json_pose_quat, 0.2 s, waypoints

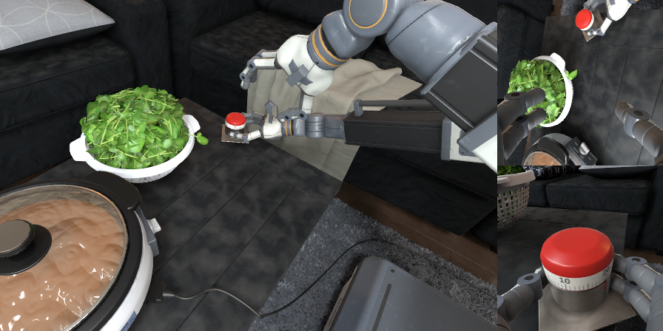R 806 -161 25, 88 34 -32, 36 -93 -1, 55, tips 0 -37 145, 12 35 146, -12 35 147. L 621 32 304, 56 -14 -82, -83 -13 -55, 72, tips 0 45 145, 12 -44 146, -12 -43 146. Camera 410 446 585, 34 -62 -70, -81 -57 12
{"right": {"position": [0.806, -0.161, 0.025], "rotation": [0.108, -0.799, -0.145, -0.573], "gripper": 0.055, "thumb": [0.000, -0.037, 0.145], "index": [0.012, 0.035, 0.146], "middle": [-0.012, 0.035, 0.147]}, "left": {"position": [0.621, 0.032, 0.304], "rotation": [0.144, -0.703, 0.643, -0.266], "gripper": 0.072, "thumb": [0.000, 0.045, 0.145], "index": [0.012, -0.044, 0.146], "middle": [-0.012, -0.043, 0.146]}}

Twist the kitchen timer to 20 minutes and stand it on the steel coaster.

{"right": {"position": [0.805, -0.161, 0.022], "rotation": [0.109, -0.800, -0.145, -0.572], "gripper": 0.042, "thumb": [0.000, -0.034, 0.145], "index": [0.012, 0.033, 0.146], "middle": [-0.012, 0.033, 0.146]}, "left": {"position": [0.621, 0.032, 0.303], "middle": [-0.012, -0.044, 0.146]}}
